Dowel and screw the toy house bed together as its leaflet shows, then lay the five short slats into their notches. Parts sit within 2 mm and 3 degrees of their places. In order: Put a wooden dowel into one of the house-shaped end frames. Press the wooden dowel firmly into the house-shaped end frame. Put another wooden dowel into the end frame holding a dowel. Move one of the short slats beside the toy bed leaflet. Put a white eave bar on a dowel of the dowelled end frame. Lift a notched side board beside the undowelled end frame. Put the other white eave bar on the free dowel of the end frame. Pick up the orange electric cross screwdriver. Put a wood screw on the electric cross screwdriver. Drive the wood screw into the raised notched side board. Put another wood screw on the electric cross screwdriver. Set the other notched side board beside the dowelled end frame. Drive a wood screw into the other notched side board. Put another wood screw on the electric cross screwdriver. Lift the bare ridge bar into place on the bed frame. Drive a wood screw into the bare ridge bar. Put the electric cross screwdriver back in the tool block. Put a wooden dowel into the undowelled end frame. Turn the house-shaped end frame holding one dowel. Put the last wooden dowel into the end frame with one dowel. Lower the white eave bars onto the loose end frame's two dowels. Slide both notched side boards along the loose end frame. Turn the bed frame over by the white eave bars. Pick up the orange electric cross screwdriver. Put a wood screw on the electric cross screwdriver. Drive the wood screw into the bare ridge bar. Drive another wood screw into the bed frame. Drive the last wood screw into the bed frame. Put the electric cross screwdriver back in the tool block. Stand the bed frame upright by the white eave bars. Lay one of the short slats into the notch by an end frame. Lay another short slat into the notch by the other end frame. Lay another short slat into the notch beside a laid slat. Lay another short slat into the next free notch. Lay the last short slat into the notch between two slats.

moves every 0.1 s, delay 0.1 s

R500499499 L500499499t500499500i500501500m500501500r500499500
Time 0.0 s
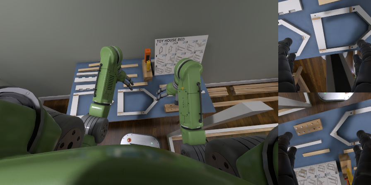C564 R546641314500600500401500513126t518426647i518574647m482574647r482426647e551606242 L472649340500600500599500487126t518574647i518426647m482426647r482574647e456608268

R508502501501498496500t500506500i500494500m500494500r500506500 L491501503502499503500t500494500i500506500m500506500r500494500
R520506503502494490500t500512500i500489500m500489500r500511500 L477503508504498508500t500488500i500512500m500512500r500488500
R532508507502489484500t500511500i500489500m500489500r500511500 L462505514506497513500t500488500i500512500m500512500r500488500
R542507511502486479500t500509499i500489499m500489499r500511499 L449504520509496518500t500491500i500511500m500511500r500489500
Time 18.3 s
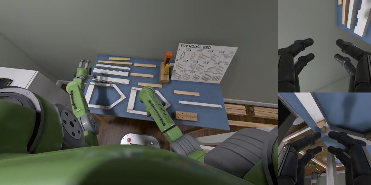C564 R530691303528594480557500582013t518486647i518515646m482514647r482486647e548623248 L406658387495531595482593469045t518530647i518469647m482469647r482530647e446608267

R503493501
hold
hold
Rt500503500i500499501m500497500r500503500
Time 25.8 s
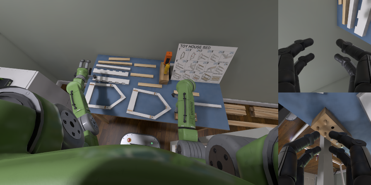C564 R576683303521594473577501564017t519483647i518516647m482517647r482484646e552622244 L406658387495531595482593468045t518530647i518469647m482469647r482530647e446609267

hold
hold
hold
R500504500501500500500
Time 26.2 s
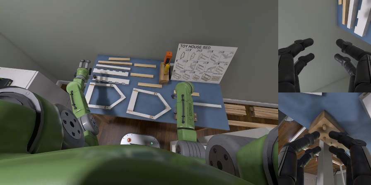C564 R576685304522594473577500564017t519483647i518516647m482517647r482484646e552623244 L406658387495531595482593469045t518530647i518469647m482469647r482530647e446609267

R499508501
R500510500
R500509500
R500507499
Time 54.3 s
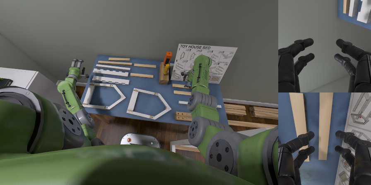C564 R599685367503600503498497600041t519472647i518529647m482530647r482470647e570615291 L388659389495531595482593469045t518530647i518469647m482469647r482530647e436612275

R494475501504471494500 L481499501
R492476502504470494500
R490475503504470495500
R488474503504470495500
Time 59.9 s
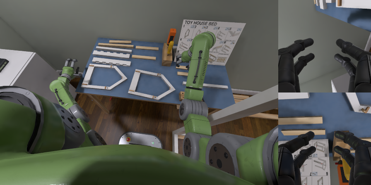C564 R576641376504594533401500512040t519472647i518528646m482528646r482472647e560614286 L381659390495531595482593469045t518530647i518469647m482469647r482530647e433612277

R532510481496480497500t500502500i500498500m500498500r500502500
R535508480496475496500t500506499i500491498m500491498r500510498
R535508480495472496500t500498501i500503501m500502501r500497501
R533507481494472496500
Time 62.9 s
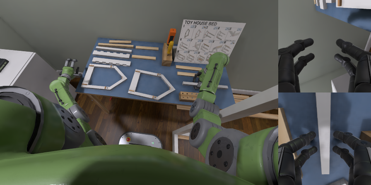C564 R609675356499600500488500401035t519475647i518526646m482525646r482475646e575620287 L381659390495531595482593469045t518530647i518469647m482469647r482530647e433612277

hold
Rt500503500i500498500m500498500r500502500
Rt500508500i500492500m500492500r500508500
Rt500512500i500488500m500489500r500511500
Rt500511500i500488500m500488500r500511500
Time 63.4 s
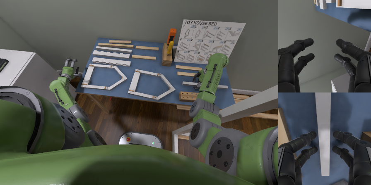C564 R609676356500600500488500401030t519478647i518524646m482523646r482477646e575620287 L381659390495531595482593469045t518530647i518469647m482469647r482530647e433612277

Rt500504498i500494498m500494498r500506498
Rt500518490i500473486m500473486r500526487
Rt500532479i500455468m500455468r500543469
Rt500538473i500450459m500450459r500550459
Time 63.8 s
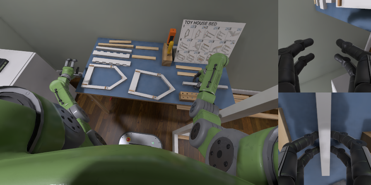C564 R609676356500600500488500401016t519484646i518516646m482516646r482484646e575620287 L381659390495531595482593469045t518530647i518469647m482469647r482530647e433612277

Rm500451460
Rt500536475r500548461
hold
Rr500548462
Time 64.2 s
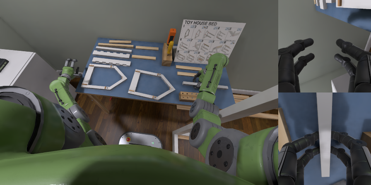C564 R609676356500600500488500401015t519486645i518516645m482516645r482485645e575620287 L381659390495531595482593469045t518530647i518469647m482469647r482530647e433612277

hold
hold
hold
R499499499
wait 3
R500483499
R499466497502498498500
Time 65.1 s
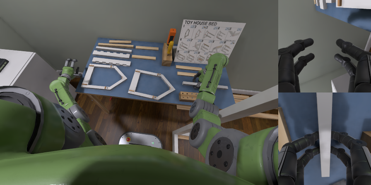C564 R609675355499600500488500401015t519486645i518516645m482516645r482485645e575620287 L381659390495531595482593469045t518530647i518469647m482469647r482530647e433612277

R494454487507493491500
R487449474510488485500e477520467
R480448465511487483500e474521462
R475451463510487484500e474517461
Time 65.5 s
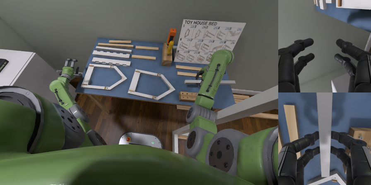C564 R606655349514598512501512401015t519486645i518516645m482516645r482485645e566626274 L381659390495531595482593469045t518530647i518469647m482469647r482530647e433612277

R470455463509488485500e475512462
R467458464509488486500
R463461465509488486500
R458463466509488485500
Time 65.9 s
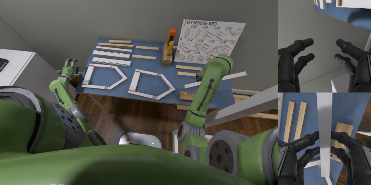C564 R595638336530591529520524405015t519486645i518516645m482516645r482485645e558630261 L381659390495531595482593469045t518530647i518469647m482469647r482530647e433612277

R454466468509488485500
R452470470510487485500
R450476473510487484500e503503454
R450481476511487484500
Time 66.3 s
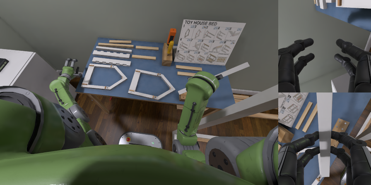C564 R573621322544574551546530417014t519486645i518516645m482516645r482485645e552634239 L381659390495531595482593469045t518530647i518469647m482469647r482530647e433612278

R449487481511486483500
R448493487512485482500
R448501494513484481500
R449512502515482480500
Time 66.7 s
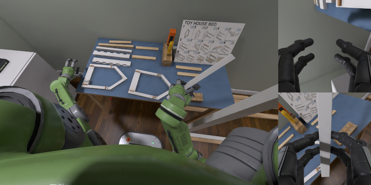C564 R550616316548550572570528434014t519486645i518516645m482516645r482485645e564635232 L381659391495531595482593469045t518530647i518469647m482469647r482530647e433612278

R455525510516481478500
R463536517516481478500
R475543521514482479500
R487544521513484482500
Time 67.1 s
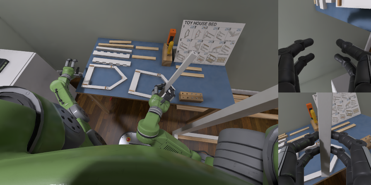C564 R532627322538518591590514459014t519486645i518516645m482516645r482485645e575635229 L381660391495531595482593469045t518530647i518469647m482469647r482530647e433612278

R496540515510487486500
R499534506506491491500
R500523500
R500510499501498499500t499535477i500450459
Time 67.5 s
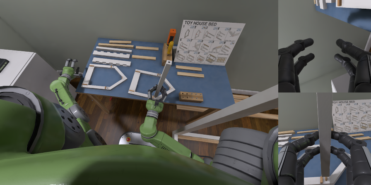C564 R530643328526501597597501474014t519486645i518516645m482516645r482485645e577634224 L381660391495531595482593469045t518530647i518469647m482469647r482530647e433612278

hold
hold
hold
R501500499500500499500
R500501498500501498500
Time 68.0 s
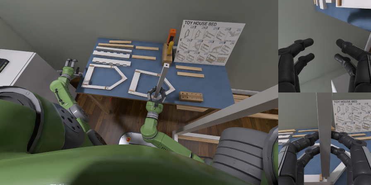C564 R530644328525500597597500475014t518486645i518516645m482516645r482485645e577634224 L381660391495531595482593469045t518530647i518469647m482469647r482530647e433612278

R500502498
R500502499
R501502500
R501503499
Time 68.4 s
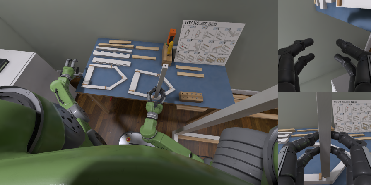C564 R530645328526500597597499474014t518486645i518516645m482516645r482485645e577634225 L381660391495531595482593469045t518530647i518469647m482469647r482530647e433612278

R501505499
R501506499
R501507499
R501509499
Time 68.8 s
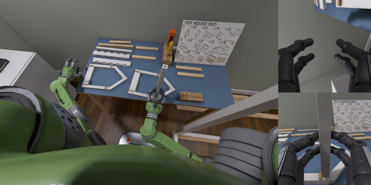C564 R530646328526499597597499474015t518486645i518516645m482516645r482485645e576634225 L381660391495531595482593469045t518530647i518469647m482469647r482530647e433612278

hold
Rt500536475i500451460r500548461
hold
hold
R502512500
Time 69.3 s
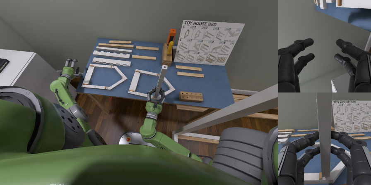C564 R530646329526498596596499474014t519486645i518516645m482516645r482486645e576635226 L381659391495531595482593469045t518530647i518469647m482469647r482530647e433612278

R501516500
R502521500498500500500
R502525500
R502525501
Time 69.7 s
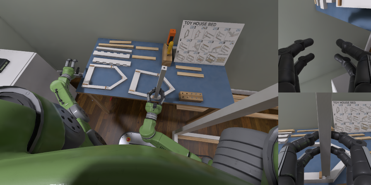C564 R530648329527497596596499473014t519486645i518516645m482516645r482486644e576635227 L381659391495531595482593469045t518530647i518469647m482469647r482530647e433612279

R502522502
R503520501
R503518500
R502515500
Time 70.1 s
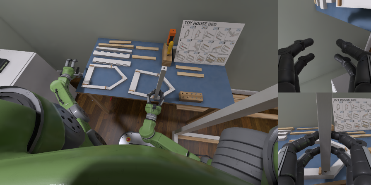C564 R529652329527498596596499473014t519486645i518516645m482516645r482486644e575635227 L381659391495531595482593469045t518530647i518469647m482469647r482530647e433612279

hold
hold
R502506501
R502500501
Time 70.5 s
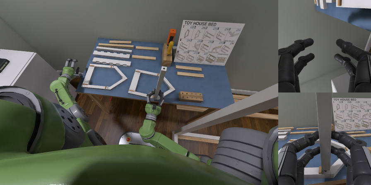C564 R529653329527498596596499473014t519486644i518516645m482516645r482486644e575635227 L381659391495531595482593469045t518530647i518469647m482469647r482530647e433612279

R502495500
R502492500t500528483i500459473m500459473r500539474
R501492499t500510496i500484494m500484494r500515494
Rt500499500i500500501m500500501r500500501
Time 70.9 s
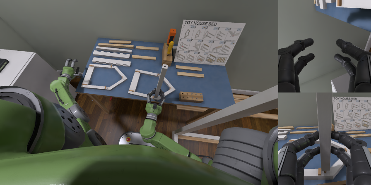C564 R530650328526500596596498474015t519486645i518517645m482516645r482486644e576635225 L381659390495531595482593468045t518530647i518469647m482469647r482530647e433612277

Rt500499500i500501500m500501500r500499500
Rt500499500i500501500m500501500r500499500
Rt500499499i500501499m500501499r500499499
Rt500494500i500505499m500505499r500494500
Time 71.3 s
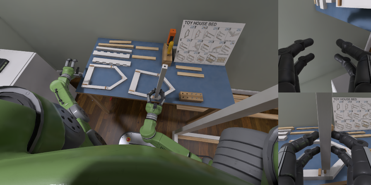C564 R530650328526500596596498474020t519483645i518519646m482519646r482483645e576635225 L381659391495531595482593469045t518530647i518469647m482469647r482530647e433612278

Rt500491501i500507500m500507500r500491501
hold
Rm500503501
hold
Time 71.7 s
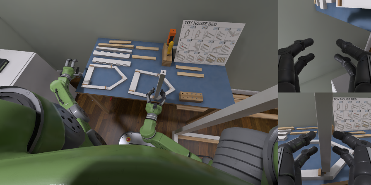C564 R530650328526500596596498474035t519475646i518525646m482526646r482475646e576635225 L381659391495531595482593469045t518530647i518469647m482469647r482530647e433612278

hold
hold
hold
hold
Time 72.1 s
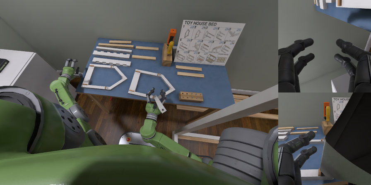C564 R530650328526500596596498474036t519474646i518526646m482526647r482474646e576635225 L381660391495531595482593469045t518530647i518469647m482469647r482530647e433612278

hold
hold
L503494500502504505500t500503500i500498500m500498500r500503500
Ri500500501 L507489501505508510500
L511485501507512514500t500502500i500498500m500498500r500502500
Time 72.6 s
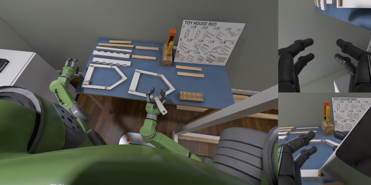C564 R530650328526500596596498474036t519474646i518526646m482526647r482474646e576635225 L382658391497529596476593471047t518532647i518469647m482469647r482532647e433612278

L515482501510514517500
Ri500499500 L519480498513515517500
L524482494515515516500
L530483489518514514500
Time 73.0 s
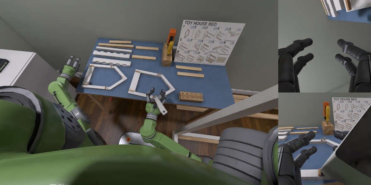C564 R530650328526500596596498474036t519474646i518527647m482526647r482474646e576635225 L390650391512514598451587493049t518533647i518467647m482467647r482533647e433617277

R501501499 L536484484520513511500
L542484478522512507500e511513489
L547484474523512504500e514510488
L550486471522511502500
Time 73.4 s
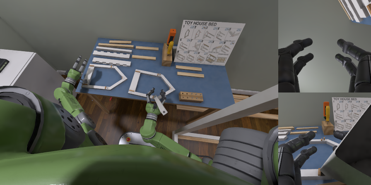C564 R530651328526500596596498474036t519474646i518526647m482526647r482474646e576635225 L409642382531485594440574532050t518533647i518467647m482467647r482533647e439623271

R500499500 L551486470520511500500
L551485469518512498500
L551485469517512498500
L550484469516513499500
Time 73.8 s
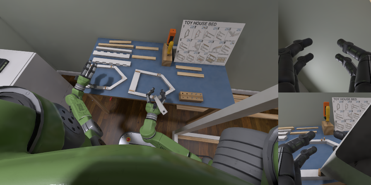C564 R530650328526500596596498474036t519474646i518526647m482526647r482474646e576635225 L428635370543464583447564555050t518533647i518467647m482467647r482533647e445627265

L550483469514514499500
Ri500500499 L550482469513515501500e511500487
L550481469512515502500e509498488
Ri500500499 L549481469512516504500e507498489
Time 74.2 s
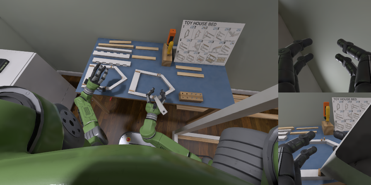C564 R530651328526500596596498474036t519474646i518526646m482526647r482474646e575635226 L452627355559449562460549578050t518533647i518467647m482467647r482533647e453628256

Re500501500 L548481469512517505500e506498491
L548481468513517507500
Ri500500501 L547482467513517509500
L547483466513518510500
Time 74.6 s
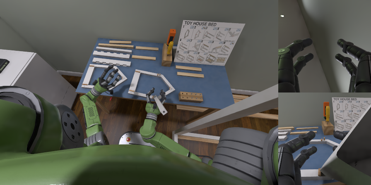C564 R530651328526500596596498474036t519474646i518526646m482526647r482474646e575635226 L470620342574446540474533591050t518533647i518467647m482467647r482533647e455627252

L546484465514518511500
L544486464515518513500
L541488464516518514500
L537490465517517514500
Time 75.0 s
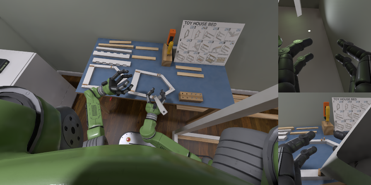C564 R530651328526500596596498474036t519474646i518526647m482526647r482474646e575635226 L490613326589455509494509599050t518533647i518467647m482467647r482533647e456626249

L534493466517515515500
L530495468518514515500
Re500501500 L527496470519514515500e497504503
L524497473519513514500e497505505
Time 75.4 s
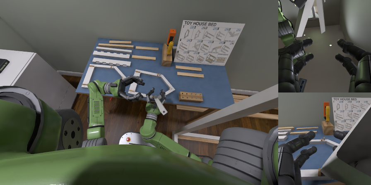C564 R530651328526500596596498474036t519474646i518526647m482526647r482474646e575635226 L504611311595476480516484597050t518533647i518467647m482467647r482533647e455625247

L520499475520511514500e497502506
L517499478520510513500e498499506
L515500481519509512500e498498507
Ri500499499 L512500486517508510500
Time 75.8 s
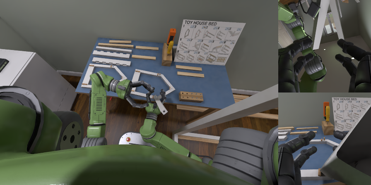C564 R530650328526500596596499474036t519474646i518526647m482526647r482474646e575635226 L512611301593504462536462585050t518533647i518467647m482467647r482533647e454625249

L508500489515506508500
L506499491512504506500
L505500493509503505500
Ri500501500 L502500496505502503500
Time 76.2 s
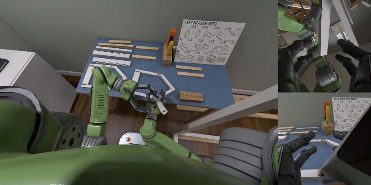C564 R530650328526500596596499474035t519474646i518525646m482526647r482474646e575635226 L516611296587523457548449571050t518533647i518467647m482467647r482533647e453624251

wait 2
L500500500
L501500500
L506501498500503502500
L511503495500506504500
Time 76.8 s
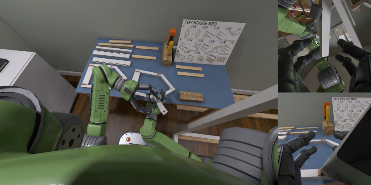C564 R530650328526500596596499474036t519474646i518526646m482526647r482474646e575635226 L516611296587525457549449570050t518533647i518467647m482467647r482533647e453624251

L513504494501507505500
L513504495501507505500
Ri500500501 L513503495500506505500
L512503495500506505500
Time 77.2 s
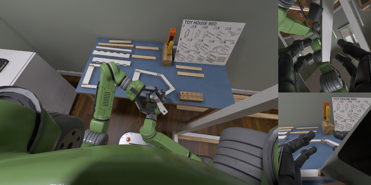C564 R530650328526500596596498474036t519474646i518526646m482526647r482474646e575635226 L522613293580531448560452564050t518533647i518467647m482467647r482533647e454624258

L510503496500505504500
L508502497501504503500
L504501498501502502500
L501500499
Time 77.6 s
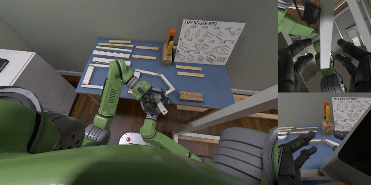C564 R530650328526500596596498474036t519474646i518526647m482526647r482474646e575635225 L526615291574535443567456559050t518533647i518467647m482467647r482533647e456623261

hold
Lt500497500i500503500m500503500r500497500
Lt500491500i500509500m500509500r500491500
Lt500488500i500512500m500512500r500488500
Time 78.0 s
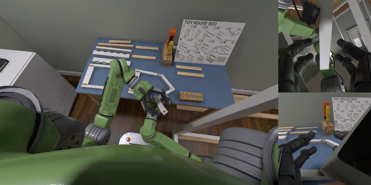C564 R530650328526500596596498474036t519474646i518526647m482526647r482474646e575635225 L526615291574536443568456559044t518530647i518470647m482470647r482530647e456623261

Lt500488500i500512500m500512500r500488500
Lt500487500i500513500m500513500r500487500
Ri500499499 Lt500494500i500506500m500506500r500494500
Lt500489496i500517494m500517494r500483494
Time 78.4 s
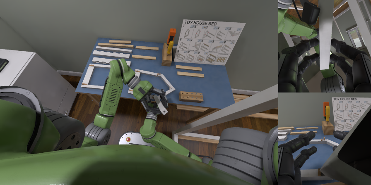C564 R530650328526500596596498474036t519474646i518526647m482526647r482474646e575635225 L526615291574536443568456559019t518517647i518482647m482482647r482518647e456623261

Lt500474486i500537478m500537478r500464479
Lt500462474i500551459m500551459r500450460
Lt500461472i500552457m500551457r500449458
Ri500501501 Lr500450459
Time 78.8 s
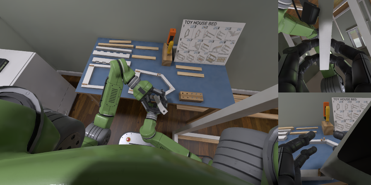C564 R530650328527500596596498473035t519474646i518525646m482526647r482474646e575635226 L526615291574536443568456559015t518515646i518484646m482484646r482515645e456623261

Lt500463474m500551458r500451460
hold
hold
hold
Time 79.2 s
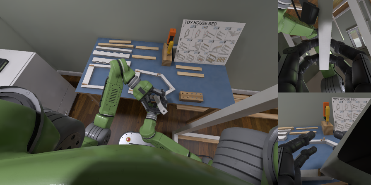C564 R529650328527499596596498473036t519474646i518526647m482526647r482474646e575635226 L526615291574536443568456559015t518514645i518484646m482484646r482515645e456623261

L500497503498500500500
L500494507496500500500
L500491510494500501500
Rt499496501i500503500m500504500r500496501 L501490513493499501500
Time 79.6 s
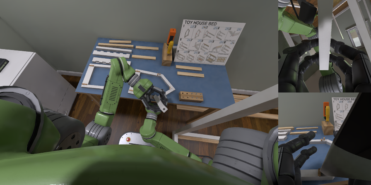C564 R530650328526500596596498474036t519474646i518526647m482526647r482474646e575635225 L526613294573533441568459561015t518514645i518484646m482484646r482514645e457622264

Rt499495501i500505500m500505500r500495501 L505488516492495500500
L509487519490491500500
R500499499t500498500r500497500 L510486522489489500500
R500498499 L509486525489487500500
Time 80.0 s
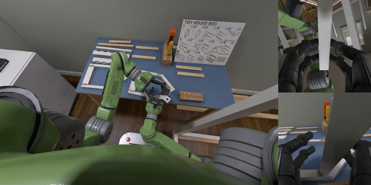C564 R530650328526500596596498474045t518469647i518531647m482530647r482470647e575635225 L530607303579525445561469573015t519514645i518484646m482484646r482515645e458621270

R500496499 L507487526488486499500
R500493499 L504488527488485498500
R500492499 L501490527488485497500
R500492499500499501500 L498492526489486496500
